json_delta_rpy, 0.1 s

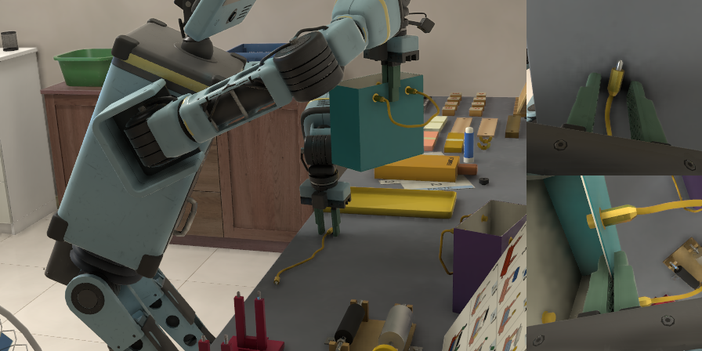R 514 -95 376, 1 0 -100, 64 -77 0, 3. L 378 98 13, 6 12 -99, 92 -39 1, 28. Base. Camera 388 -1720 714, -8 95 -29, 100 7 -5

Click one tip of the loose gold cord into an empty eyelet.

{"right": {"grip": 0.00}, "left": {"grip": 0.00}}
